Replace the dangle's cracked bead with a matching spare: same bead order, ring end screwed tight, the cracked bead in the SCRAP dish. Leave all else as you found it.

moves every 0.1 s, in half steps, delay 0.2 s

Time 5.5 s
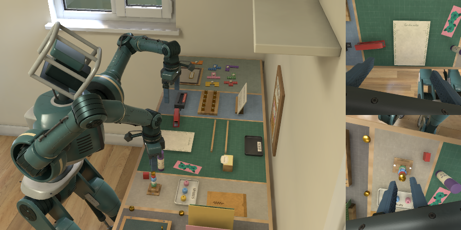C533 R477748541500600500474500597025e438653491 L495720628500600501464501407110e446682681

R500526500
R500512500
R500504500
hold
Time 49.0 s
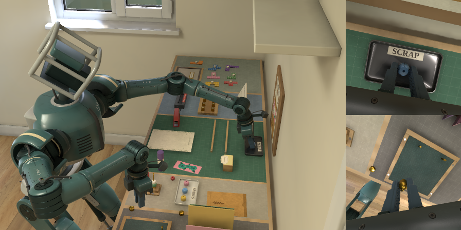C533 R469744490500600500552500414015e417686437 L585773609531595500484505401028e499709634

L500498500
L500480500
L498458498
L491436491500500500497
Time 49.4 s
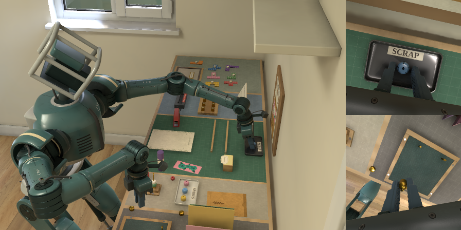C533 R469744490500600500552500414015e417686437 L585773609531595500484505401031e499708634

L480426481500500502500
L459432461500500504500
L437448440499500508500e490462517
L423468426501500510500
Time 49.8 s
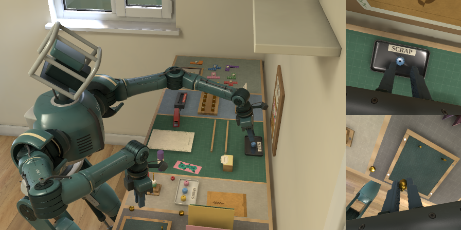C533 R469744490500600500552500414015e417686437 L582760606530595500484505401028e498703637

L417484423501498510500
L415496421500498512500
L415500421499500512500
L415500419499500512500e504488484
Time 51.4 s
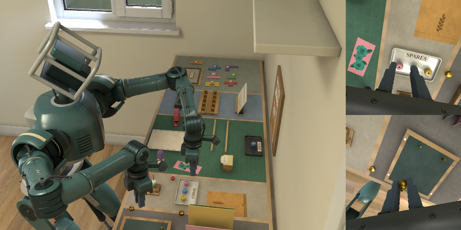C533 R469744490500600500552500414015e417686437 L514756542502600500485501401028e502693617

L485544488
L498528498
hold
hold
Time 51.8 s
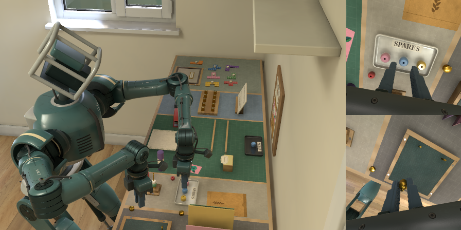C533 R469744490500600500552500414015e417686437 L508765536500600500485500401028e502697609

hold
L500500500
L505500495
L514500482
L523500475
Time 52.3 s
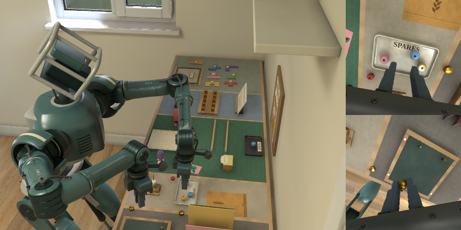C533 R469744490500600500552500414015e417686437 L508765536500600500485500401028e502698609

L524500473
L519500480
L509500489
hold
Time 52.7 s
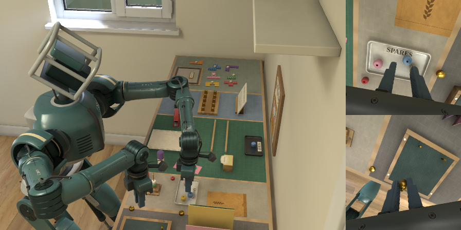C533 R469744490500600500552500414015e417686437 L512765532499600500485500401028e502699604

hold
L500514502500494498500
L498526502500490498500
L498534500500492500500
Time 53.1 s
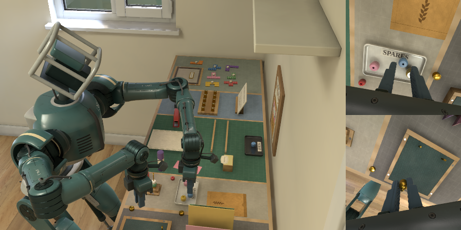C533 R469744490500600500552500414015e417686437 L513765530500600500485500401028e502699603

L498532498
L500526500e500510496
L500518500e500504500
L500510500e500502500
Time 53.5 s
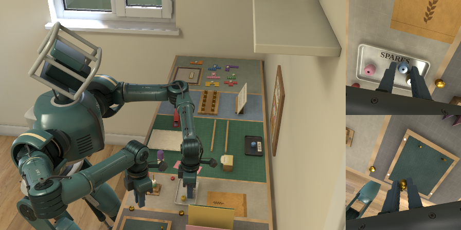C533 R469744490500600500552500414015e417686437 L513772530500600500490500401028e502702602

hold
hold
L500498500500500500489
hold
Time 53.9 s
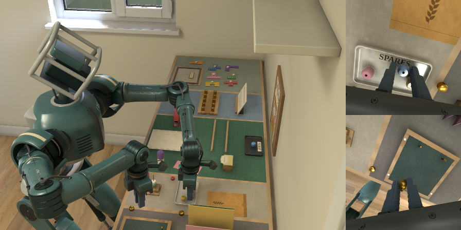C533 R469744490500600500552500414015e417686437 L513774530500600500490500401028e502703602

hold
hold
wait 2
L500482500
L500462500
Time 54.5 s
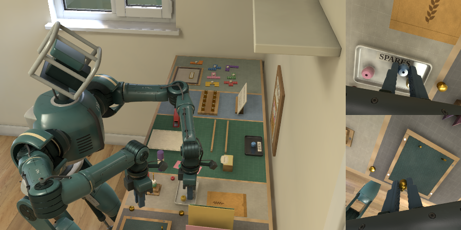C533 R469744490500600500552500414015e417686437 L513774530500600500490500401021e502703602

L500444500
L498438502
L483428504e495456509
L467424510
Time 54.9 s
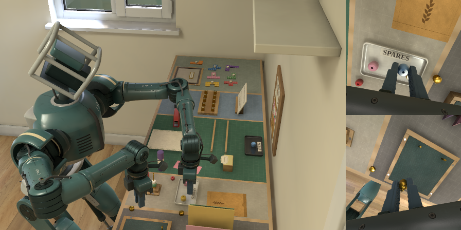C533 R469744490500600500552500414015e417686437 L513766530500600500490500401021e502700603

L443434517
L423454523
L410474527
L406486526e496478520
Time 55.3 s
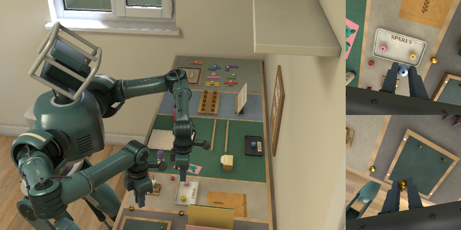C533 R469744490500600500552500414015e417686437 L504752533500600500490500401021e501691606

L410496527500498502500e496482516
L418500524e497486510
L437500518
L458500513
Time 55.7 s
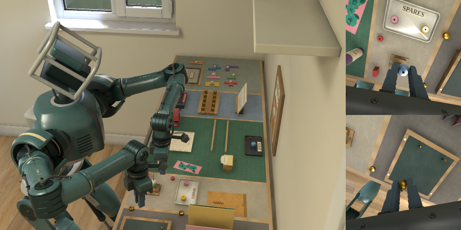C533 R469744490500600500552500414015e417686437 L485749539500600500491500400021e500687611

L479500505
hold
hold
L500500500
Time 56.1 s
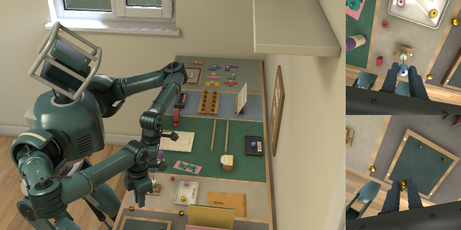C533 R469744490500600500552500414015e417686437 L477749541500600500491500400021e500685611

hold
L500504500
L500508500
L500510500
L500510500
L500512500
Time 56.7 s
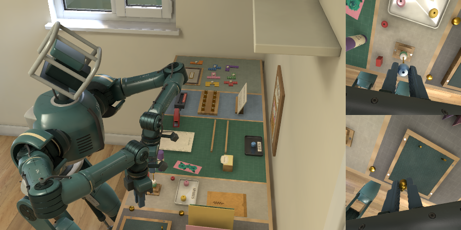C533 R469744490500600500552500414015e417686437 L477750541500600500491500400021e500686611

L500512500
L498512500
L498512500
L500512500
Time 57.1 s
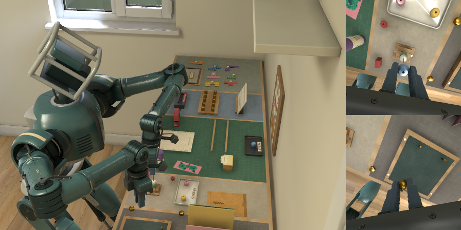C533 R469744490500600500552500414015e417686437 L477752541500600500491500400021e500687611

L500512500
L500510500
L500510500
L500512500
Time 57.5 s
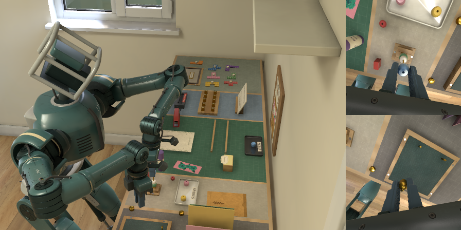C533 R469744490500600500552500414015e417686437 L477755541500600500491500400021e501688610

L500512500
L500512500
L500512500
L500512500
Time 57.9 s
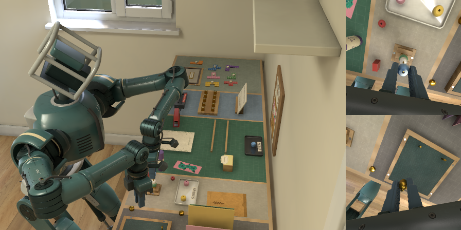C533 R469744490500600500552500414015e417686437 L477757541500600500491500400021e501690610

L500510500
L500510500
L500510500
L500512500
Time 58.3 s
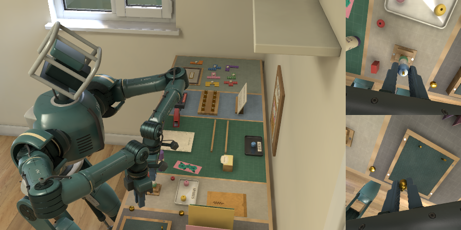C533 R469744490500600500552500414015e417686437 L477759541500600500491500400021e501691610

L500512500
L500512500
L500510500
L500506500
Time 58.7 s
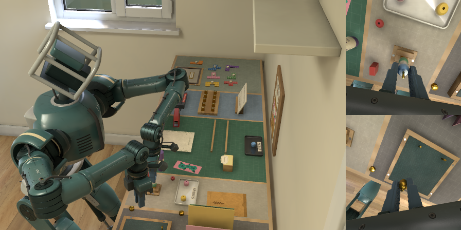C533 R469744490500600500552500414015e417686437 L477762541500600500491500400021e502692609

L500500500
hold
hold
hold
hold
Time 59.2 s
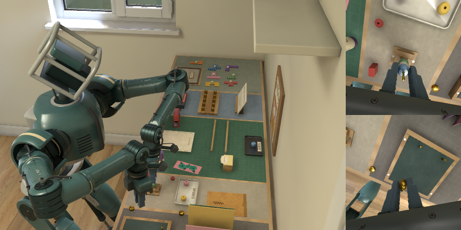C533 R469744490500600500552500414015e417686437 L477763541500600500491500400021e502693609

hold
L500500500500500500510
hold
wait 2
L500498500
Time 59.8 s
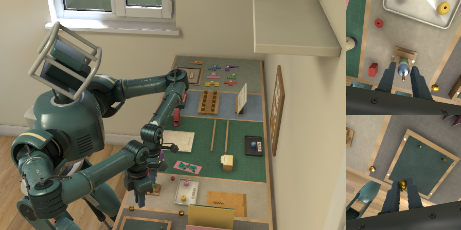C533 R469744490500600500552500414015e417686437 L477763541500600500491500400031e502693609

L500482500
L500460500500500500494
L502442502
L505438505
L522454517500502500500
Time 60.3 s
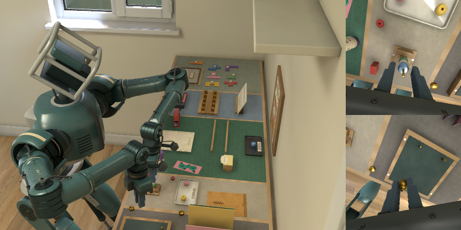C533 R469744490500600500552500414015e417686437 L477760541500600500491500400031e501691610

L540480531500504500500
L559514548500506500500
L567542557502508500500
L564564554502508500500e498536560
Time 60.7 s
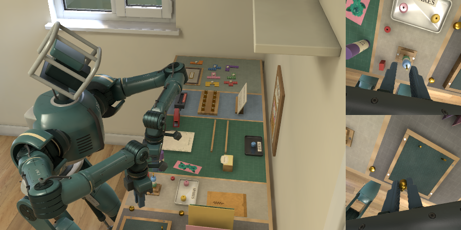C533 R469744490500600500552500414015e417686437 L481750544500600500489500401025e500688616

L551572543500508500500e497534540
L529566524
L511550509
L502528502
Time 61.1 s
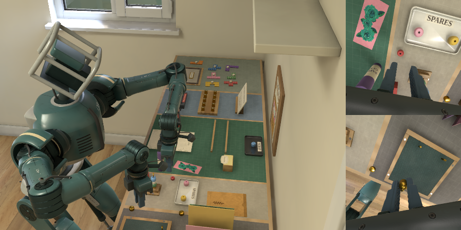C533 R469744490500600500552500414015e417686437 L494761554500600500484500401025e500695628

L500510500
hold
hold
L500512500
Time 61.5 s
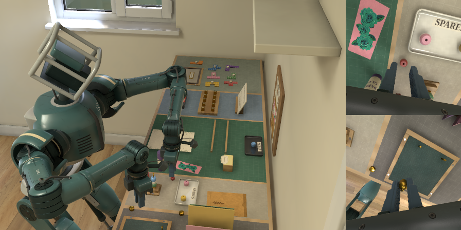C533 R469744490500600500552500414015e417686437 L495768556500600500483500401025e500698629

L500524500
L500530500
L500526500
L500522500
L500516500
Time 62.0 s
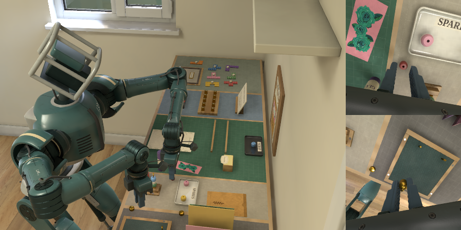C533 R469744490500600500552500414015e417686437 L495772556500600500483500401025e501700628

L500508500
hold
L500500500
L500500500500500500488
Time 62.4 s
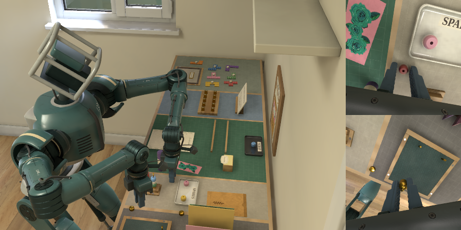C533 R469744490500600500552500414015e417686437 L495775556500600500483500401025e501702628

hold
hold
hold
hold
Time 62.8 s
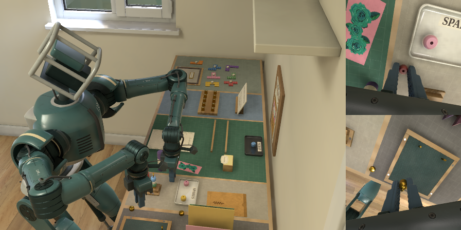C533 R469744490500600500552500414015e417686437 L495775556500600500483500401017e501702628

hold
L500480500
L502460500
L502442500
L500436500e495466505
L495426495e494458499
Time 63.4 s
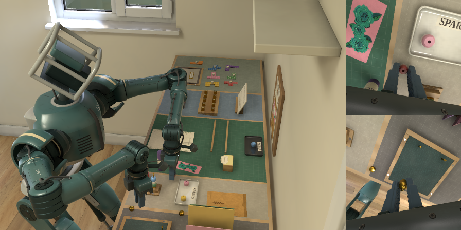C533 R469744490500600500552500414015e417686437 L496771556500600500483500401017e501700628

L487424488
L469434474
L449446457
L434468445
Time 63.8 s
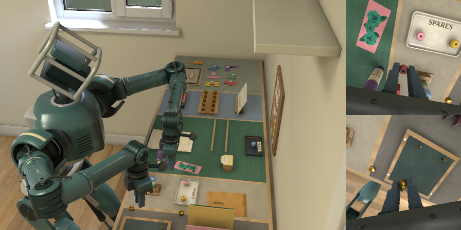C533 R469744490500600500552500414015e417686437 L494757555500600500483500401017e500693629

L433486443
L445498455e502486440
L462500469
L482502486
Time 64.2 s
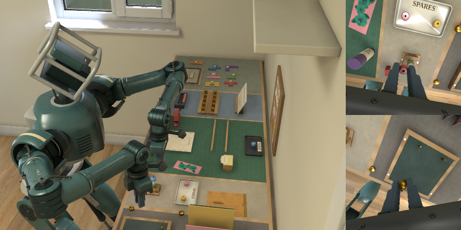C533 R469744490500600500552500414015e417686437 L483749545500600500483500401017e500688617

hold
L500500498
hold
L500500500
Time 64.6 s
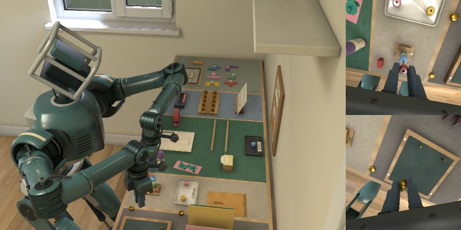C533 R469744490500600500552500414015e417686437 L477749541500600500483500401017e500686611

L500504502
L500508500
L500512500
L500512500
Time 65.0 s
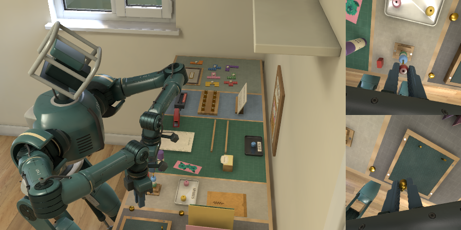C533 R469744490500600500552500414015e417686437 L477749541500600500483500401017e500686611

L500512500
L500510500
L500512500
L500512500
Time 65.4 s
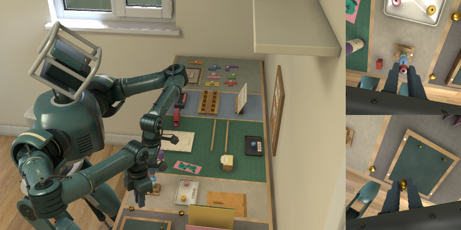C533 R469744490500600500552500414015e417686437 L477752541500600500483500401017e501688611

L500512500
L498512500
L498512500
L500512500
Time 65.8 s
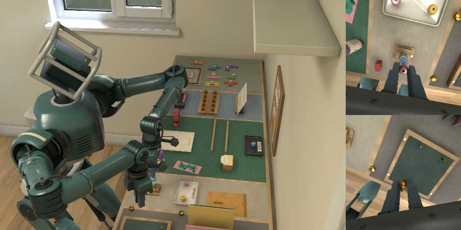C533 R469744490500600500552500414015e417686437 L478754541500600500483500401017e501689610

L500512500
L500512500
L500512500
L500510500
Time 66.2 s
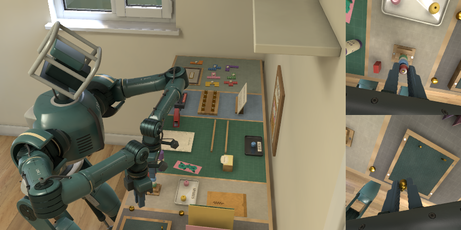C533 R469744490500600500552500414015e417686437 L477757541500600500483500401017e501690610

L500506500
L500500500
hold
hold
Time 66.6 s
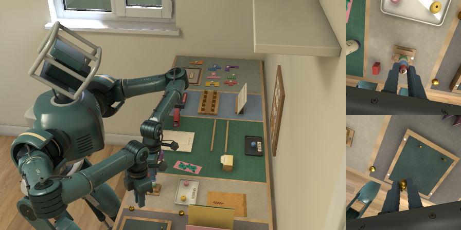C533 R469744490500600500552500414015e417686437 L477758540500600500483500401017e502691610

hold
hold
hold
L500500500500500500510
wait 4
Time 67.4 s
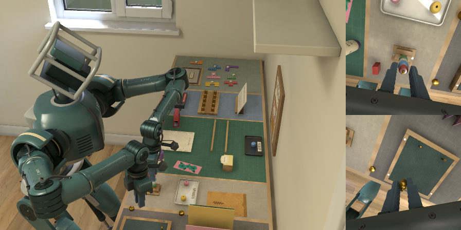C533 R469744490500600500552500414015e417686437 L477758540500600500483500401027e502691610

hold
L500480500
R500500504 L501458504
R503500521500498500500 L508444519
R507500543500494500500 L517444540
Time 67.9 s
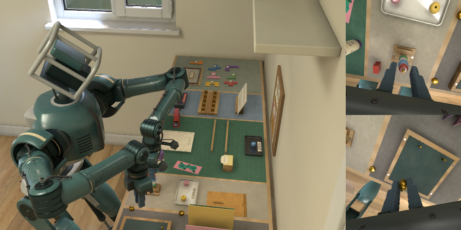C533 R469744490500600500552500414015e417686437 L477756541500600500483500401027e501691610

R513500572500488500500 L528450568
R517500593500480500500 L535460589
R517500605500474500500e577484562 L540472600
R517500607500470500500e574484570 L541478604
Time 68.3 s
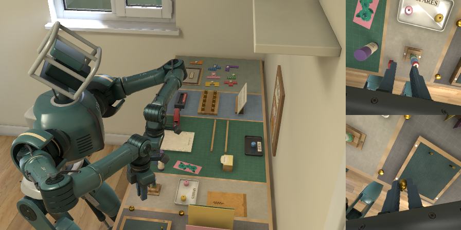C533 R471744498500600500555500417015e423685440 L480746548500600500483500401027e500686620

R517502607500470500500e571488575 L541482604
R519504607502472500500e567496579 L540484602
R517508603502474498500 L538484598
R515514593502478498500 L535486591
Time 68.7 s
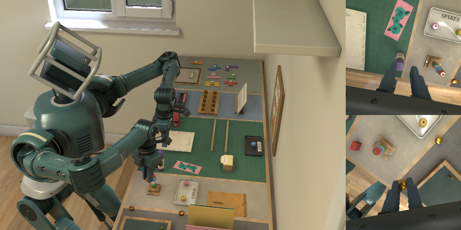C533 R475745523499600499573500431015e439682455 L490740572500600499483499401027e493689644

R510522564500486500500 L527488572
R508524535 L520492549
R502518512 L511496524
hold
